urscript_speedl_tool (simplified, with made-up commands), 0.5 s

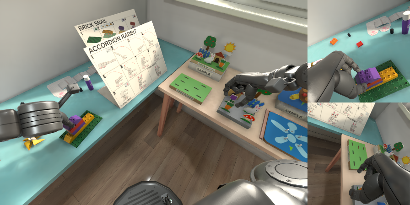R 314 339 304, 0 100 -1, -39 0 92, 28, tips 15 17 124, 15 76 125, 6 44 74, -10 40 66, -21 39 60. L -310 442 238, 8 98 18, 91 0 -41, 15, tips 16 -25 124, 15 -66 126, 7 -45 62, -10 -43 56, -22 -42 51. Base. Camera 1272, 4 78 62, 100 -6 0

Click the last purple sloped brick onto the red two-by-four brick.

right: speedl(in_tool([0.000, 0.000, 0.000, 0.00, 0.00, 0.00]), a=5)
right: rq_move(180)
right: set_thumb([0.000, 0.000, 0.000])
right: set_index([0.000, 0.000, 0.000])
right: set_middle([0.000, 0.000, 0.000])
right: set_ring([0.000, 0.000, 0.000])
right: set_little([0.000, 0.000, 0.000])
left: speedl(in_tool([-0.002, 0.000, 0.008, -0.01, 0.00, 0.03]), a=5)
left: rq_move(254)
left: set_thumb([0.000, 0.000, 0.000])
left: set_index([0.000, 0.000, 0.000])
left: set_middle([0.000, 0.000, 0.000])
left: set_ring([0.000, 0.000, 0.000])
left: set_little([0.000, 0.000, 0.000])
set_base([0.000, 0.000, 0.000])
